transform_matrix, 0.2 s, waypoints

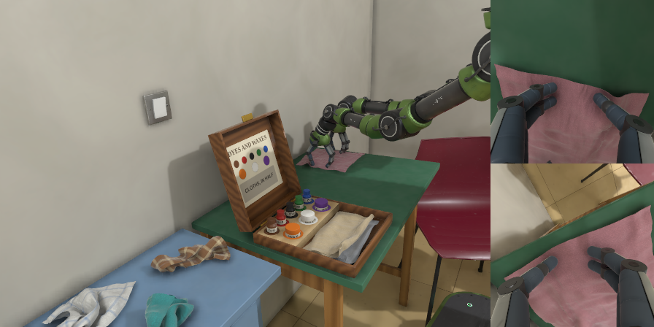R 797 -191 802, -4 1 -100, -98 21 4, 44, tips 0 -31 145, 12 30 146, -12 31 146. L 756 11 801, -4 -1 -100, 96 26 -4, 54, tips 0 41 146, 12 -31 147, -12 -31 147. Base. Camera -84 1207 1357, 70 -62 -34, -68 -72 -10
right matrix: -0.209 -0.977 -0.035 0.797 -0.978 0.208 0.009 -0.191 -0.001 0.036 -0.999 0.802; gripper: 0.044; thumb: 0.000 -0.031 0.145; index: 0.012 0.030 0.146; middle: -0.012 0.031 0.146
left matrix: -0.265 0.964 -0.037 0.756 0.964 0.265 -0.010 0.011 0.000 -0.038 -0.999 0.801; gripper: 0.054; thumb: 0.000 0.041 0.146; index: 0.012 -0.031 0.147; middle: -0.012 -0.031 0.147
base: 0.000 0.000 0.000

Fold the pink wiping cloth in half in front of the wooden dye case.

right matrix: -0.209 -0.977 -0.034 0.791 -0.978 0.209 0.009 -0.192 -0.002 0.036 -0.999 0.802; gripper: 0.047; thumb: 0.000 -0.033 0.145; index: 0.012 0.032 0.146; middle: -0.012 0.032 0.146
left matrix: -0.265 0.964 -0.038 0.745 0.964 0.265 -0.010 0.010 0.000 -0.039 -0.999 0.801; gripper: 0.050; thumb: 0.000 0.034 0.145; index: 0.012 -0.032 0.147
